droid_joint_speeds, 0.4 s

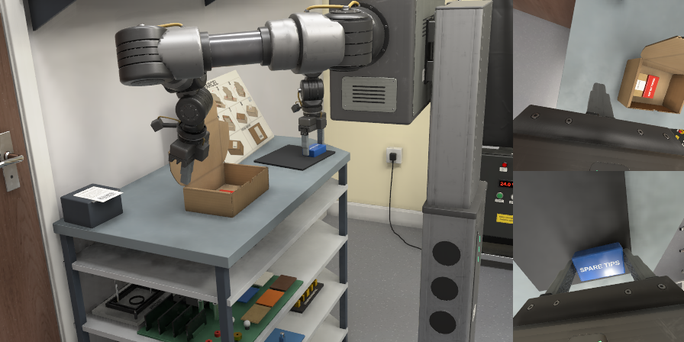R joints 84 62 -122 95 -53 -6 -46, 433 -491 27, 0 0 -100, -20 -98 0, 84. L joints 92 41 -110 122 -59 -25 -13, 494 219 150, 31 -16 -94, 0 -98 17, 0. Torso joints 806. Base. Camera -297 1376 628, 43 -84 -32, -90 -44 -5

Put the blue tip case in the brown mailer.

[0.07, 0.04, 0.02, 0.08, -0.08, -0.01, 0.04, 0.37, 0.00, 0.00, 0.00, 0.01, 0.00, 0.00, 0.00, 1.00, 0.000, 0.000, 0.000, 0.000]
